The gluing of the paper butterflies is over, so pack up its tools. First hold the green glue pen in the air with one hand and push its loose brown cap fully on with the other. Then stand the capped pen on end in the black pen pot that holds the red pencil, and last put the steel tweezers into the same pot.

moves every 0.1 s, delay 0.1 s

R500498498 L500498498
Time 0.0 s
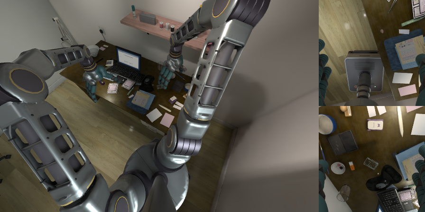C563 R533704426500600500425500434202t500381732i537616735m500616735r463616735e559543346 L394701393500600500575500566202t500620732i537383734m500383734r463383734e409565293

Li500497499r500497499
Li500483493r500483493
Li500472487r500472487
Li500464478r500464478
Li500474482r500474482
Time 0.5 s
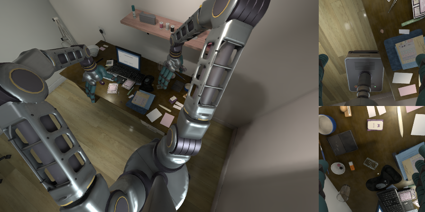C563 R533704426500600500425500434202t500381732i537616735m500616735r463616735e559543346 L394701393500600500575500566202t500620732i537355721m500383734r463355721e409565293

Li500481485r500481485
R500498499
hold
hold
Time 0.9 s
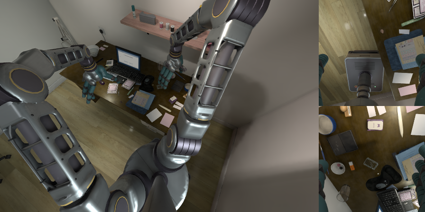C563 R533704426500600500425500434202t500381732i537616735m500616735r463616735e559543346 L394701393500600500575500566202t500620732i537337707m500383734r463337707e409565293

Ri500504499r500504499
Ri500517493r500517493
Ri500527487r500527487
Ri500531483r500531483
Ri500522486r500522486
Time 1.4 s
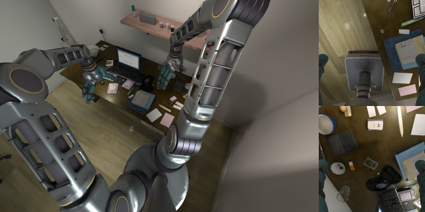C563 R533704426500600500425500434202t500381732i537638725m500616735r463638725e559543346 L394701393500600500575500566202t500619732i537336707m500383734r463336707e409565293

Ri500520485r500520485
Ri500513489r500513489
hold
Rt500501500i500503497r500503497 Lm500501500
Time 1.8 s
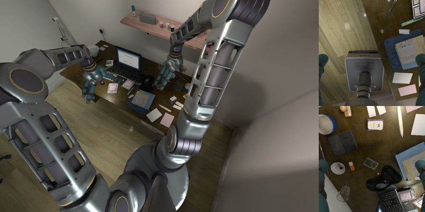C563 R533704426500600500425500434202t500380732i537662708m500616735r463662708e559543346 L394701393500600500575500566202t500619732i537336707m500383734r463336707e409565293

R499500494499502500500t500506500m500494500 L501500500500501500500t500494500m500506500
R498503487496505500500t500511500m500489500 L502503502500503500500t500488500m500512500
R496507478492509500500t500511500m500489500 L504507504501505500500t500489500m500512500
R495511471489512500500t500509499m500489499 L505510506501506500500t500491500m500511500
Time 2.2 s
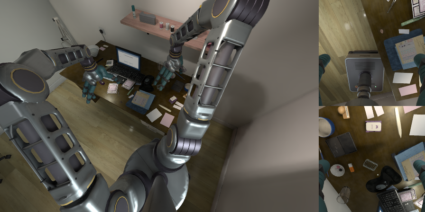C563 R533705423500600496422498438190t500389732i537664707m500607735r463664707e558544347 L395702394500600500577500564189t500610732i537336707m500393735r463336707e409566294

R494513467488514500500t500507499m500489499 L506511506501507500500t500493500m500511500
R494514465487514500500t500506500m500489500 L506511507501507500500t500494500m500511500
R495514465486514500500t500507500m500488500 L506511507501507500500t500494499m500511499
R495514466486514501500t500508500m500487500 L506511506501508500500t500493499m500511500
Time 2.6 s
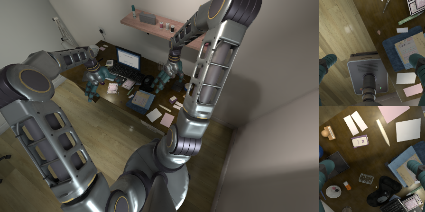C563 R530711409498598479411488456167t500398732i537664707m500593735r463664707e558548352 L397708398500600501583499556166t500602733i537336707m500407735r463336707e409571298

R495514466487514501500t500508500m500488500 L505510506501508500500t500492499m500512500
R495513466487514500500t500508500m500488500 L506510507501507500500t500491500m500513500
R493512467486515500500t500508500m500488500 L506511507501507500500t500491500m500512500
R492510469486515501500t500509500m500488500 L505511507501507500500t500491500m500512500
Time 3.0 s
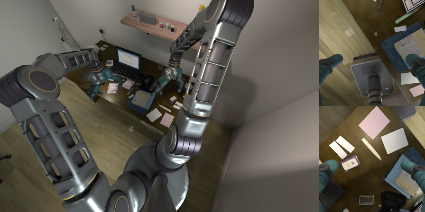C563 R527718394491592462404482480142t500407732i537664707m500577734r463664707e558553358 L400713401500600501589499546141t500592732i537336707m500423734r463336707e409575301

R490508472486514501500t500510500m500488500 L505511507501507500500t500491500m500512500
R487505476487514501500t500510499m500488500 L506510506502508500500t500490500m500512500
R485503479487514501500t500510500m500488500 L506510507502508500500t500490500m500512500
R484501480487514500500t500511500m500488500 L505510506501507500500t500489500m500512500
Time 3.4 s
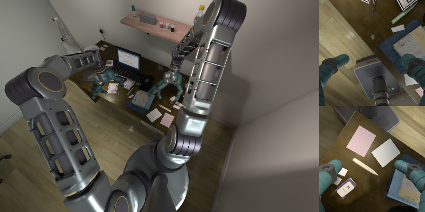C563 R522721383480583449402480505116t500418732i537664707m500562734r463664707e559560364 L402718405500600502594499535116t500582732i537336707m500437734r463336707e409580304

R484501481487515500500t500511500m500488500 L505510506501507500500t500489500m500512500
R483501481487515501500t500510500m500488500 L505510506501507500500t500490500m500512500
R484500481487514502500t500511500m500488500 L506511506501507500500t500489500m500512500
R484500481487514501500t500512500m500488500 L506510507501507500500t500488500m500512500
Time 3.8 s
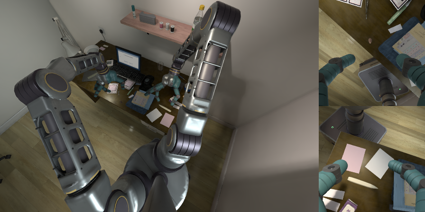C563 R514722375468573439406483530089t500430732i537664707m500548735r463664707e561566368 L404724408501600502597499524089t500570732i537336707m500452735r463336707e409585307

R484500483487515501500t500512500m500488500 L505510506502508500500t500488500m500512500
R483500485487515501500t500512500m500489500 L505510507502508500500t500488500m500512500
R483498489487515501500t500512500m500495500 L505510506501507500500t500488500m500512500
R483497493487515501500t500512500m500496500 L506511506501507500500t500488500m500505500
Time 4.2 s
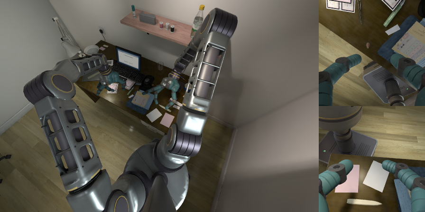C563 R507722369454561435415491552061t500444732i537664707m500533735r463664707e563573372 L407729412501600503599498512060t500556732i537336707m500467735r463336707e410590310

R483496498487515501500t500512500 L505510507501507500500t500488500m500504500
R483495500487514501500t500512500 L505510507501507500500t500487500
R483495502488515501500t500513500 L505510506501507500500t500487500
R482495503488515501500t500503499i500499501m500495499r500499501 L505510506502507500500t500487500e498518507
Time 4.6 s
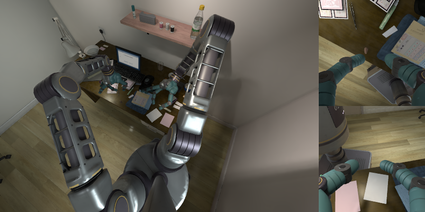C563 R499721368440548436428502569044t500458732i537664707m500531734r463664707e566579375 L409734415501600503600499502040t500541732i537336707m500472735r463336707e411596313

R482494503487515501500t500510497i500493506m500482494r500493506 L506510506502508500500t500497499i500500501m500506499r500500501
R482494503487515501500t500504500i500501500m500501500r500501500 L505510507502508501500t500490497i500506505m500518494r500506505
R483495504488516501500t500507499i500498502m500495499r500498502 L506510507501507500500t500496500i500500501m500499500r500500501
R484495505488516501500t500500501i500504497m500510503r500504497 L506510507501507500500t500493498i500503502m500504498r500503502
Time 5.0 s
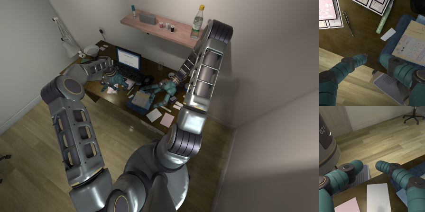C563 R491719370427536443444517581029t500467731i537662709m500524732r463662709e569585377 L411739418501600504599499490019t500531731i537339709m500483731r463339709e411602315

R485496507488515501500 L505510507501507500500t500500501i500496497m500490503r500496497
R487497510487515501500i500502498 L506511506501507500500
R489497514487515501500 L506511507502507500500
R491498517488516501500 L506511507502508500500
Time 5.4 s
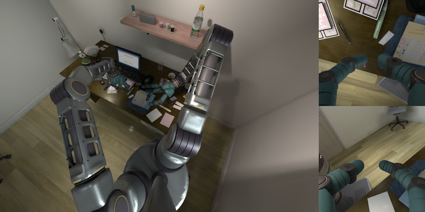C563 R484717375415526454463533587035t500467731i537664707m500530734r463664706e572590379 L414745422502600504598499479026t500529731i537335706m500475734r463335706e412608317

R492499518488516500500 L506510507501508500500
R492499519488516500500 L506511506501507500500
R491499519488515501500 L505511507502507500500
R492499519488515501500 L505511507502507501500
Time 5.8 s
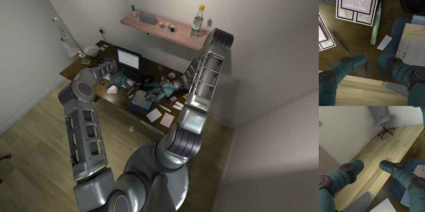C563 R480717384407519470482549585035t500467731i537664706m500530734r463665706e575594379 L416750426503600505595499468028t500530732i537335706m500474734r463335706e414615320

R492499519488516500500 L505510507501507501500
R492498519488516500500 L507510507501508500500
R492498516489514500500 L505509506501507500500
R494498512492511500500 L503508504501505500500
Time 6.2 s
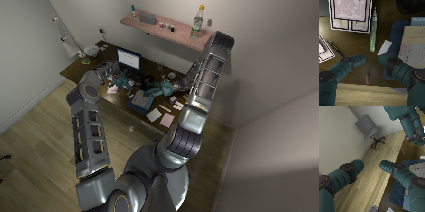C563 R476717394402515487499564577036t500467731i537664706m500530734r463665706e577597379 L418755429503600505590499457028t500530732i537336706m500474734r463336706e417623322

R496498507496507500500 L502504502
R499498502499503500500 L501500500
hold
L500497499501500500500
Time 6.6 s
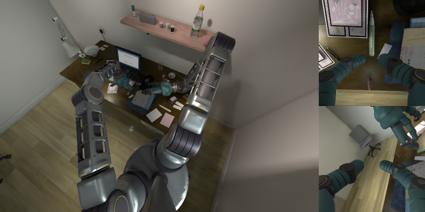C563 R475717397401514494506569572036t500467731i537664706m500530734r463665706e578597379 L419757430503600505589499454028t500530732i537336706m500474734r463336706e418625323

hold
L500498498
hold
R499497497
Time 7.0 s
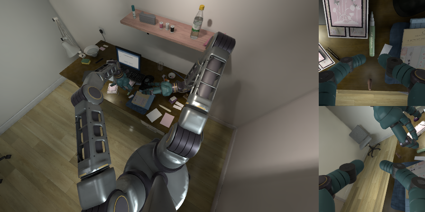C563 R475717397401514494506569573036t500467731i537664706m500530734r463665706e578597379 L419757431503600506589500454028t500530732i537336706m500474734r463336706e417625322

R499496497
hold
hold
hold
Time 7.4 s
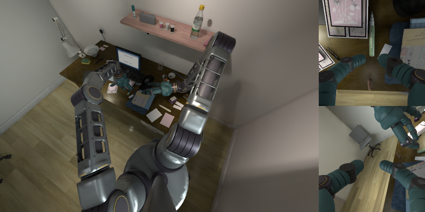C563 R475717396401514494506568573036t500467731i537664706m500530734r463665706e578596379 L419757431503600506589500454028t500530732i537336706m500474734r463336706e417625322

L500506498
L499515497t500496499i500502502m500506498r500502502
L499525495t500499500i500501500m500502500r500501500
L499526496t500496499i500501501m500506498r500501501
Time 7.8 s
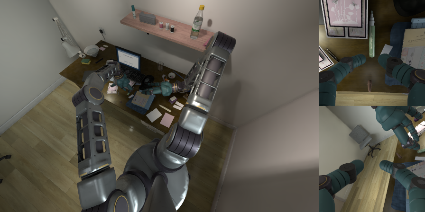C563 R475717397401514494506568573036t500467731i537664706m500530734r463665706e578596379 L419762430504600505589499454024t500528731i537337707m500476733r463337707e418629323

L499520497501499501500t500491497i500505504m500513496r500505504
L500511498t500499500i500499499m500501500r500499499
L500502499t500502502m500494503
Lt500504502m500491503
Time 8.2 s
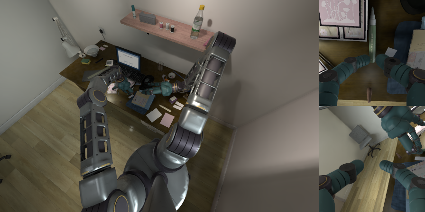C563 R475717396401514494506568573036t500467731i537664706m500530734r463665706e578596378 L419770430503600506589500455013t500524730i537339709m500482732r463339709e419634323

hold
hold
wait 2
L500497498
L501496497
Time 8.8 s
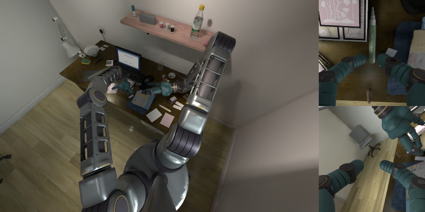C563 R475717396401514494506569573036t500467731i537664706m500530734r463665706e578596379 L419770430503600506589500455023t500527732i537336707m500475734r463336707e419633323

hold
L500497497
hold
hold
